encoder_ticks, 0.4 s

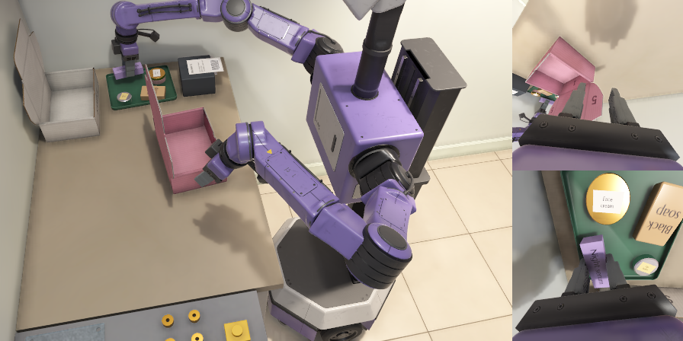R joints 112 39 42 40 -29 -89 5, 652 -501 53, 13 -6 -99, -22 97 -8, 32. L joints 135 56 68 125 -56 -70 46, 464 102 182, 42 -36 -83, 67 74 1, 44. Torso joints 602. Base. Camera 526 818 1047, -16 -62 -77, -98 20 4
3320,2493,2522,2503,1720,1031,2107,32,3584,2680,2827,3471,1408,1250,2571,44,602,0,0,2048

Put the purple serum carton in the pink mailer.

3552,2562,2455,2822,1686,1014,2306,29,3584,2680,2827,3472,1407,1250,2572,44,602,0,0,2048
